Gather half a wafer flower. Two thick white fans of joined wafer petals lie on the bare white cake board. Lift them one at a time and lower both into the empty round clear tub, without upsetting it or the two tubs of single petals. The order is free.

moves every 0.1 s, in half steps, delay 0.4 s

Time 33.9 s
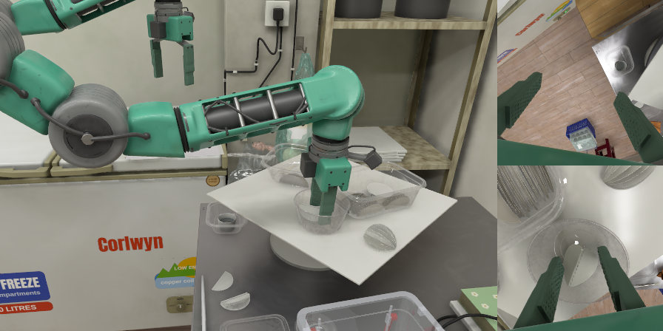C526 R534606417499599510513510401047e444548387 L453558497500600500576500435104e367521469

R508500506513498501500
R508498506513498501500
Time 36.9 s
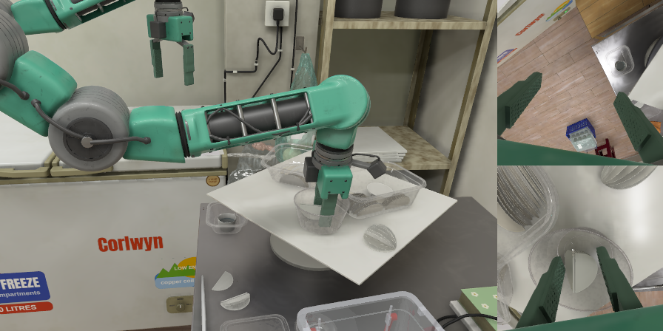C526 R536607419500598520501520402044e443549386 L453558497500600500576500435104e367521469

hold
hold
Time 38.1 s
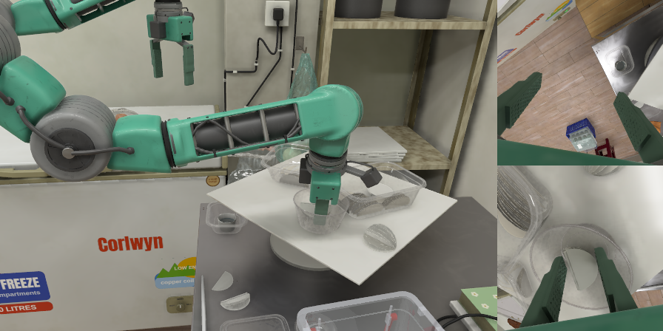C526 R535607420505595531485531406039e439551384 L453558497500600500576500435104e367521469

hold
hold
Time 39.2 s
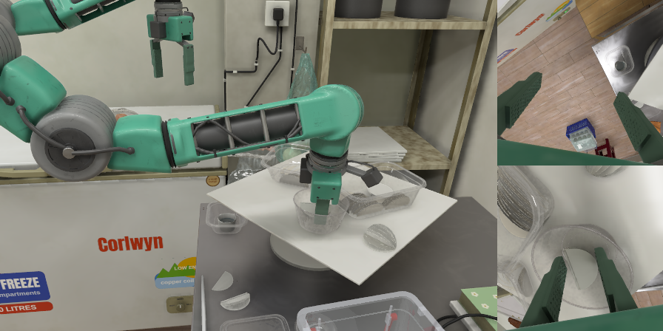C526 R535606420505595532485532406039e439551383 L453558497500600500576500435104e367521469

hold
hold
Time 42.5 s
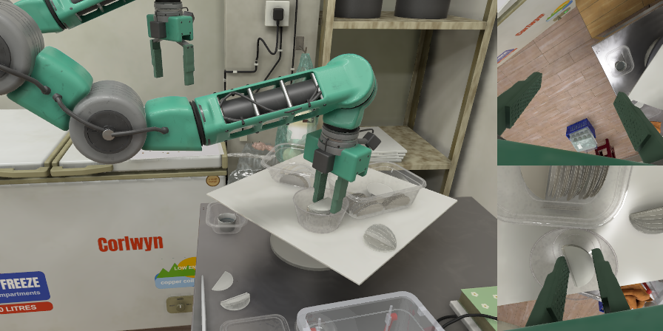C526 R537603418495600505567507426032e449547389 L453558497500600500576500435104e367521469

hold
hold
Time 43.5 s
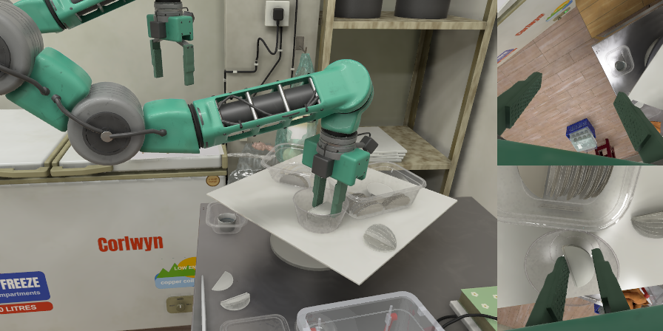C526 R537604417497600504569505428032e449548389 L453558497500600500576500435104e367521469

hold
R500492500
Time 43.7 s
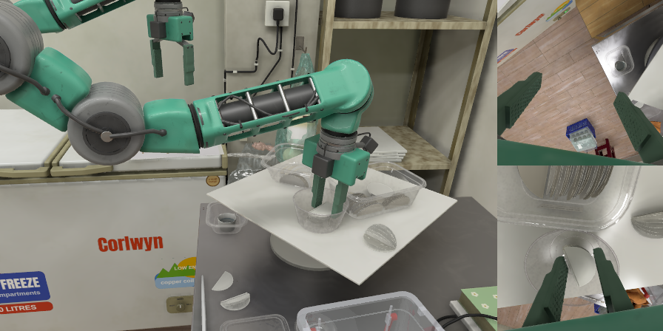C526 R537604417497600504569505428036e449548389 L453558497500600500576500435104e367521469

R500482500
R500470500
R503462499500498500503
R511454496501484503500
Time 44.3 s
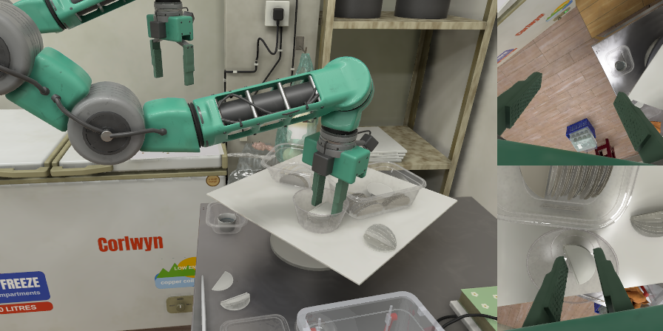C526 R537603417497600504569505428036e449548389 L453558497500600500576500435104e367521469

R530480483503444503500
R530492481503442503500
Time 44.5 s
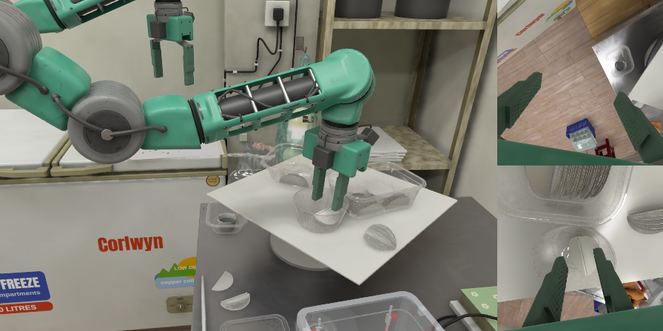C526 R537599417497600504569505428036e449547389 L453558497500600500576500435104e367521469

R533494480501442503500
R535498481500440504500
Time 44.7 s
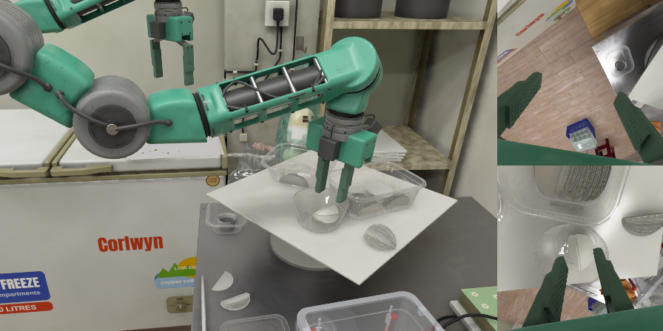C526 R539594417495600504576506435036e452545390 L453558497500600500576500435104e367521469

R535498481500440504500
R533496480500440504500
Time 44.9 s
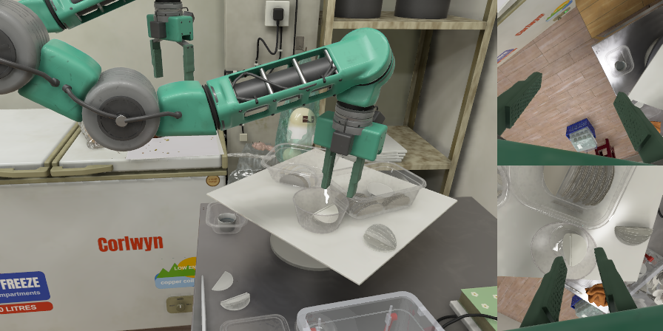C526 R542592415493600504587508451039e455542390 L453558497500600500576500435104e367521469

R533496480501440503500
R533498480501440503500
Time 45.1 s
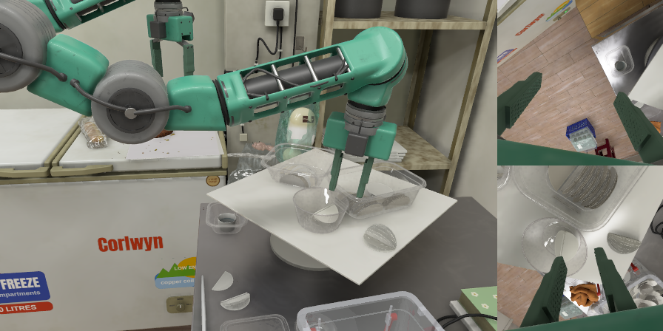C526 R545591413492600503595509469039e459539390 L453558497500600500576500435104e367521469

R533498480498440504500
R533502480498440504500
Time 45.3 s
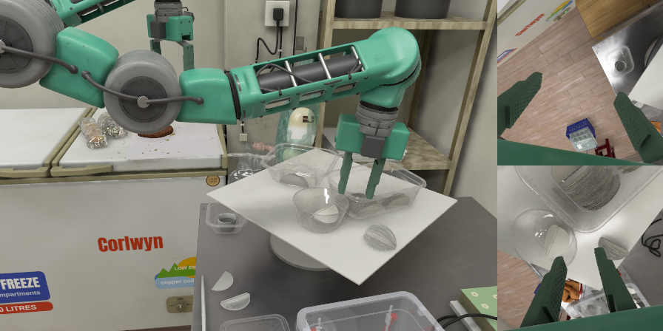C526 R549591411489599501599511490039e463535390 L453558497500600500576500435104e367521469

R533508480498442504500
R526520476499450502500
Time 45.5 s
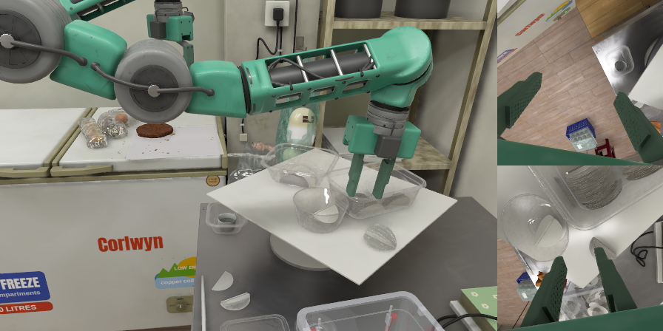C526 R552591409488599499599512511039e467532390 L453558497500600500576500435104e367521469

R518532479497458501500
R507536485498476499500
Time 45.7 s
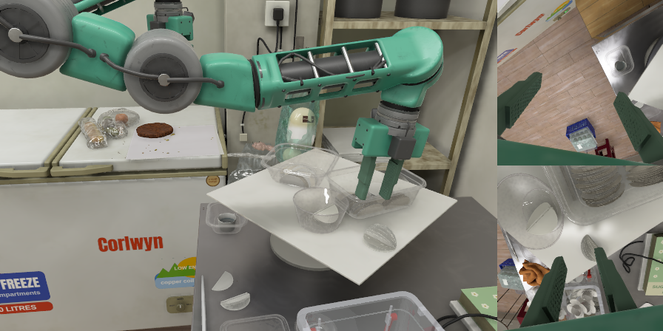C526 R555591407487599496594514531039e471528390 L453558497500600500576500435104e367521469

R501528492
R499514497
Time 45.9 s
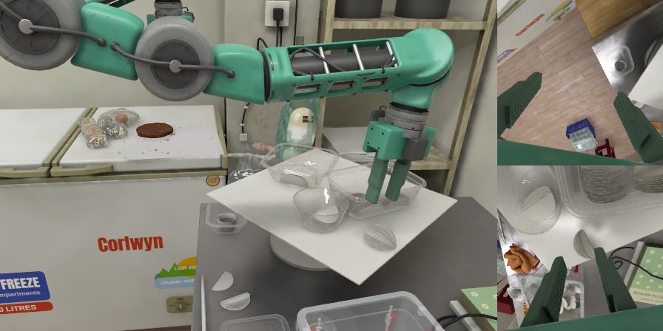C526 R559591405486599493585515550039e474524391 L453558497500600500576500435104e367521469

R500506500500500500500
hold
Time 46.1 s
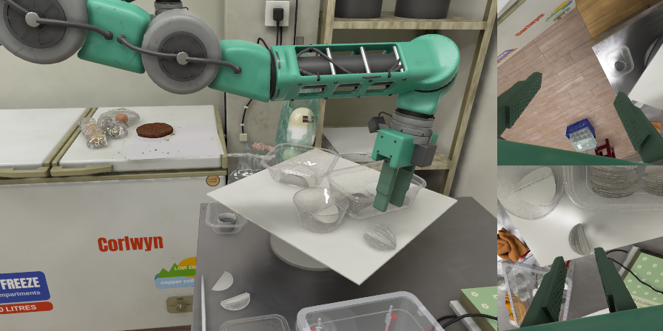C526 R561594402487599490577516562039e476522391 L453558497500600500576500435104e367521469

hold
hold
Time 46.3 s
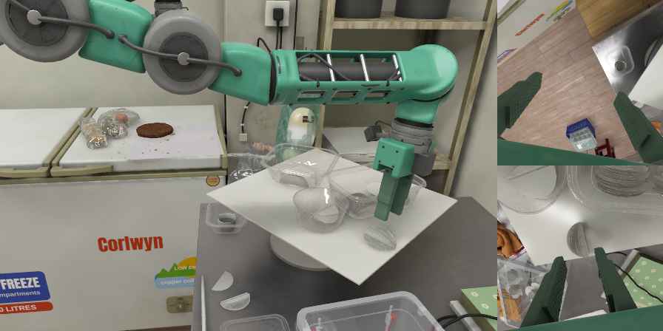C526 R561597402488599489574516565039e476523391 L453558497500600500576500435104e367521469

R497508497
R495516496
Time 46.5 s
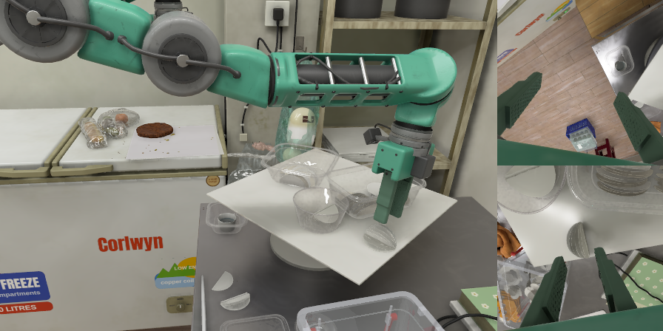C526 R561598401488599490574516565039e476523391 L453558497500600500576500435104e367521469

R492532492
R492542492501500498500
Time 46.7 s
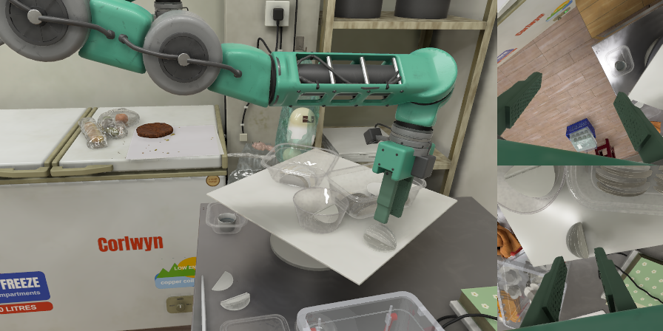C526 R561598402488599489574516565039e476523391 L453558497500600500576500435104e367521469

R492542492
R494536495
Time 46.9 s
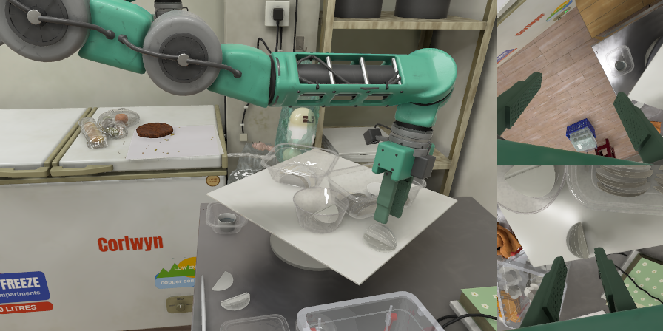C526 R561598401488599489574516565039e476523391 L453558497500600500576500435104e367521469

R495526496
R498518499
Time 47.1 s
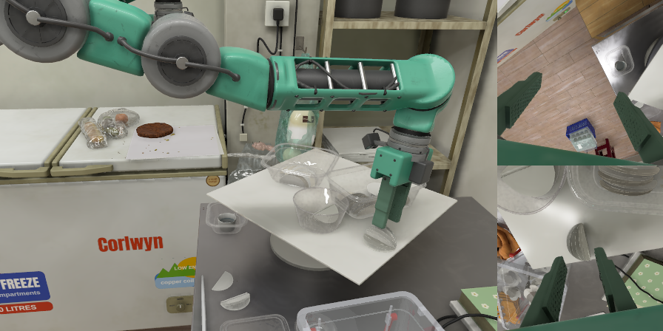C526 R560601401488599489574516565039e476524390 L453558497500600500576500435104e367521469

R498510499
hold
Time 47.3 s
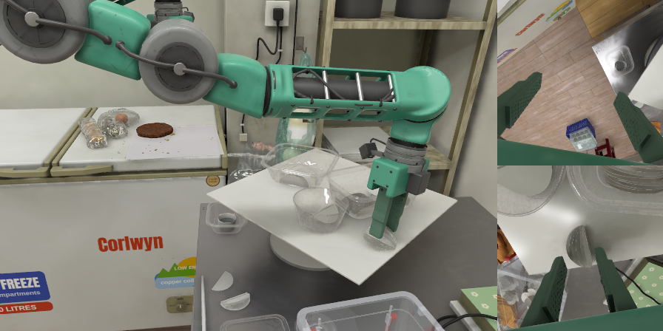C526 R559606400488599490574516565039e475526390 L453558497500600500576500435104e367521469

hold
R500500500500500500491
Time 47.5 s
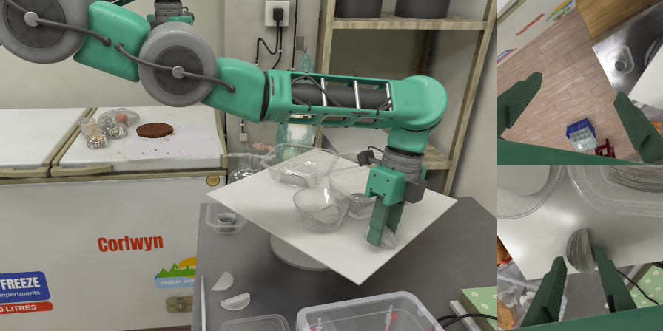C526 R559609400488599490574515565039e475526390 L453558497500600500576500435104e367521469

R500500500
hold
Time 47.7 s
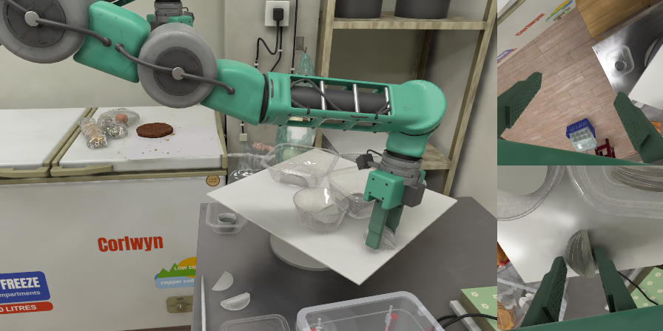C526 R558610399488599490574515565039e475527390 L453558497500600500576500435104e367521469

hold
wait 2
R500500500500500500497
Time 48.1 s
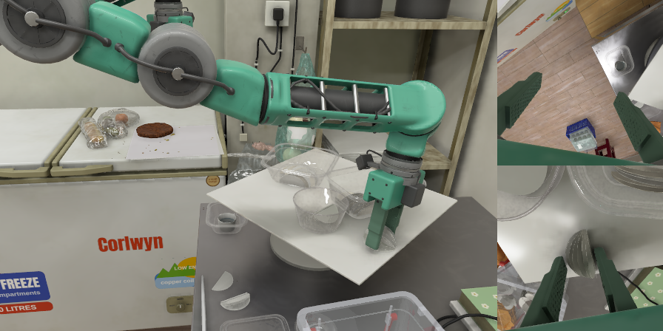C526 R558610399488599490574515565039e475527390 L453558497500600500576500435104e367521469

hold
hold
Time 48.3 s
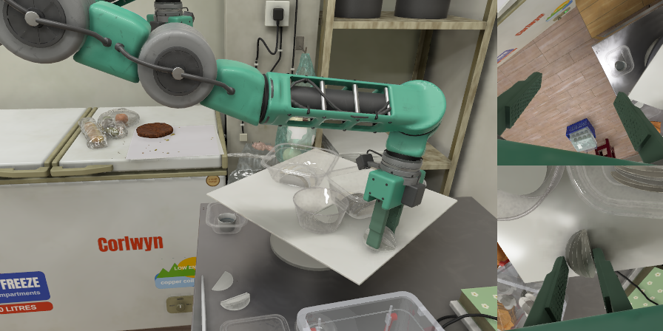C526 R558610399488599490574515565031e475527390 L453558497500600500576500435104e367521469

R500500500500500500496
R500500500500500500509
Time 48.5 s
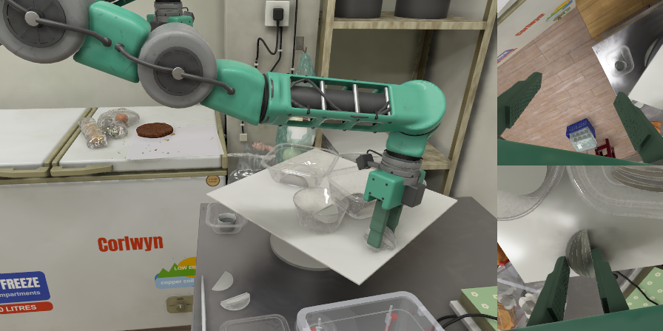C526 R558610399488599490574515565031e475527390 L453558497500600500576500435104e367521469

hold
hold
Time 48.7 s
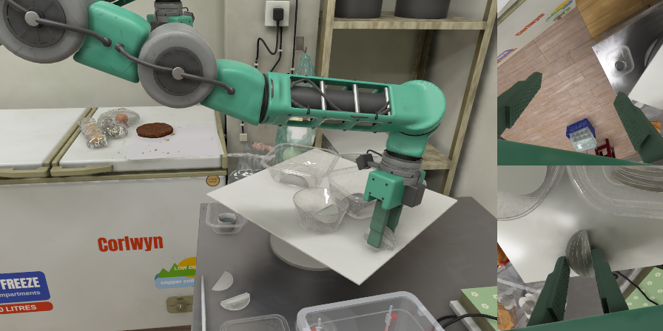C526 R558610399488599490574515565030e475527390 L453558497500600500576500435104e367521469

R500500500500500500490
hold
R500500500500500500509
hold
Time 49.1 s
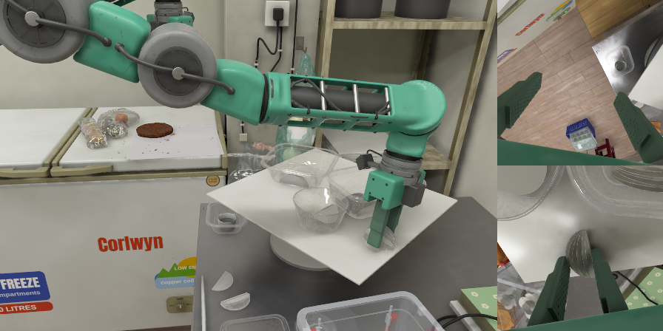C526 R558610399488599490574515565030e475527390 L453558497500600500576500435104e367521469

hold
hold
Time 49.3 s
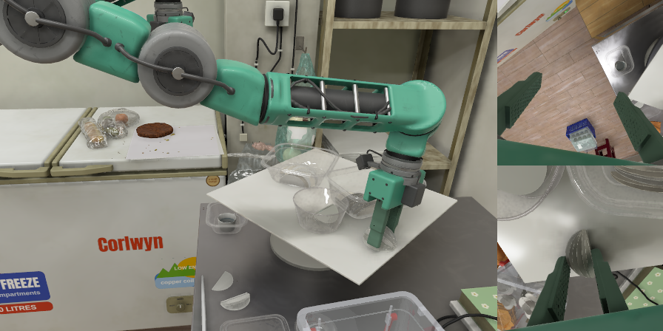C526 R558610399488599490574515565030e475527390 L453558497500600500576500435104e367521469

hold
hold
